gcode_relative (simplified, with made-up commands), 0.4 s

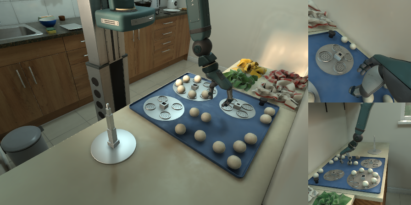R 629 -89 70, 0 4 -100, 97 -24 -1, 48, tips 15 15 124, 21 78 125, 4 79 125. Base. Camera 701 -770 494, -40 70 -59, 85 52 3

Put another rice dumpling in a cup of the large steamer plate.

G91 G1 X55.2 Y-71.7 Z0.3 A1.3 B-0.6 C-7.6 S48.7
